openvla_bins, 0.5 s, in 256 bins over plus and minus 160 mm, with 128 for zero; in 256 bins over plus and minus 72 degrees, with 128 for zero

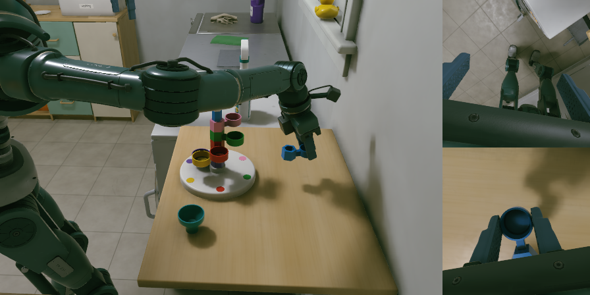R 209 4 877, 33 74 59, 24 54 -81, 37. L -305 -425 1127, 0 84 55, 61 43 -67, 110. Base. Camera 573, 0 -84 -55

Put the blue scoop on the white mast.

117 109 120 128 122 124 0 128 128 128 128 128 128 255 128 128 128
